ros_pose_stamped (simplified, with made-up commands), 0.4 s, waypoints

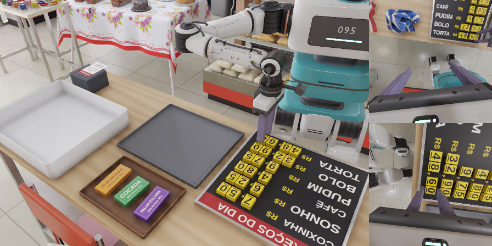R 341 -179 895, 0 0 -100, 96 -27 0, 41. L 266 158 1159, 0 0 -100, 0 -100 0, 128. Base. Camera 1171 -112 1573, -73 -31 -61, -36 93 -5
right_pose: {position: {x: 0.3411, y: -0.1790, z: 0.8948}, orientation: {x: -0.796, y: -0.605, z: -0.001, w: 0.002}}
right_gripper: {position: 0.0413}
left_pose: {position: {x: 0.2663, y: 0.1577, z: 1.1588}, orientation: {x: 1.000, y: 0.000, z: 0.000, w: 0.001}}
left_gripper: {position: 0.1280}
base: {forward: 0.0000, left: 0.0000, turn_left: 0.000}

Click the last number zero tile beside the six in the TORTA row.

right_pose: {position: {x: 0.3347, y: -0.1775, z: 0.9249}, orientation: {x: -0.796, y: -0.605, z: -0.001, w: 0.002}}
right_gripper: {position: 0.0961}
left_pose: {position: {x: 0.2663, y: 0.1577, z: 1.1587}, orientation: {x: 1.000, y: 0.000, z: 0.000, w: 0.001}}
